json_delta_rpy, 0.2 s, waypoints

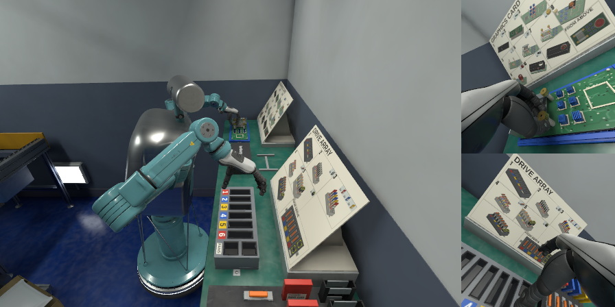R 339 -419 241, 0 0 -100, 94 -35 0, 96, tips 15 -12 123, 21 106 124, 4 106 125. L 477 483 60, 14 4 -99, -96 -26 -14, 17, tips 15 -28 124, 24 -61 126, 6 -61 125. Base. Camera 221 -966 701, 13 85 -52, 99 -17 -3

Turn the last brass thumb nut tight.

{"right": {"position": {"x": 0.0, "y": 0.1, "z": 0.1}, "thumb": {"thumb_x": 0.0, "thumb_y": 0.1, "thumb_z": 0.0}, "index": {"index_x": 0.0, "index_y": -0.1, "index_z": 0.0}}, "left": {"position": {"x": 0.0, "y": -0.1, "z": 0.0}, "rotation": {"roll": 0.0, "pitch": 0.0, "yaw": -2.5}, "grip": 0.07, "thumb": {"thumb_x": 1.0, "thumb_y": -12.0, "thumb_z": -3.0}, "index": {"index_x": -1.0, "index_y": 5.0, "index_z": -2.0}, "middle": {"middle_x": 0.0, "middle_y": 4.0, "middle_z": -2.0}}}
